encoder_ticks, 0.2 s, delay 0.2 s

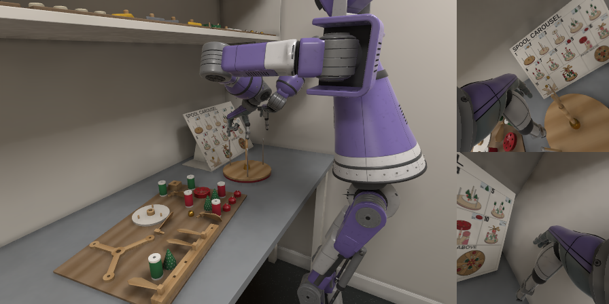R joints -63 132 30 108 25 -79 140, 490 -400 172, 27 -32 -91, 59 -69 42, 96, tips 15 -12 123, 21 106 124, 4 106 125, -13 107 122. L joints 104 14 -112 110 45 -80 111, 439 -34 194, 3 0 -100, -100 -6 -3, 48, tips 15 -3 124, 15 -90 125, 6 -43 74, -10 -41 66. Torso joints 520. Base. Camera -135 899 501, 53 -78 -33, -84 -54 -4
1328,3549,2391,3277,2332,1148,3645,96,15,-12,123,21,106,124,4,106,125,-13,107,122,3228,2211,771,3301,2564,1141,3310,48,15,-3,124,15,-90,125,6,-43,74,-10,-41,66,520,0,0,2048

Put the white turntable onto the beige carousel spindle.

1328,3549,2390,3277,2333,1147,3645,96,15,-12,123,21,106,124,4,106,125,-13,107,122,3226,2401,730,3376,2480,1204,3339,25,15,-19,124,15,-77,125,6,-43,74,-10,-41,66,520,0,0,2048
